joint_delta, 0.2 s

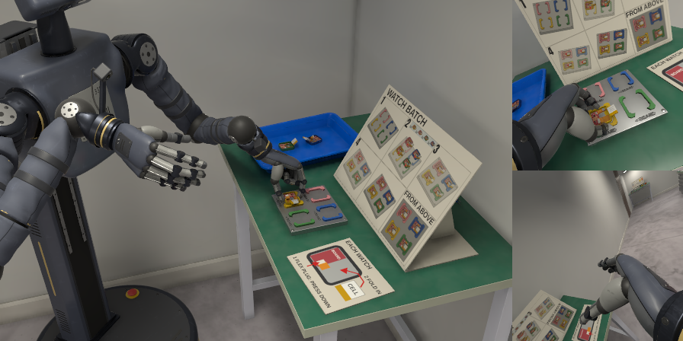R joints 59 52 -34 141 33 -89 128, 514 -168 395, 66 65 -38, 72 -70 5, 96, tips 15 -12 123, 21 106 124, 4 106 125, -13 107 122, -28 104 102. L joints 11 30 -19 121 3 -90 76, 513 250 31, 23 -23 -95, -72 -70 -1, 20, tips 16 -23 124, 14 -71 125, 6 -45 63, -10 -42 56, -22 -42 51. Torso joints 667. Base. Camera 1053 -898 933, -41 73 -54, 88 47 -4

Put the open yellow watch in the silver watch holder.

L492501505501503511503485t501482496i503517496m500500500r500500500l501501501 B500500500
